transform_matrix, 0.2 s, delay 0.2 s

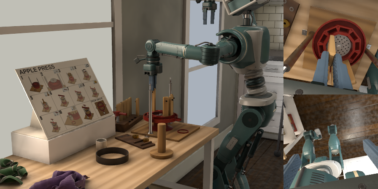R 313 -161 523, 0 0 -100, 0 -100 0, 110. L 328 516 222, 0 0 -100, -1 -100 0, 10. Base. Camera -605 2162 601, 51 -84 -21, -86 -52 0
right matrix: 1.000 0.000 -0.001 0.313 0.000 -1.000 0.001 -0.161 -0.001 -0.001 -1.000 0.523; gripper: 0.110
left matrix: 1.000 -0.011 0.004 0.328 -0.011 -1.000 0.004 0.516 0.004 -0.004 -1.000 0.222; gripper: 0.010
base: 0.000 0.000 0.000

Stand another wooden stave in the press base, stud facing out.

right matrix: 1.000 0.000 0.000 0.313 0.000 -1.000 0.000 -0.161 0.000 0.000 -1.000 0.523
left matrix: 0.959 0.283 0.004 0.291 0.283 -0.959 0.008 0.537 0.006 -0.006 -1.000 0.222; gripper: 0.007
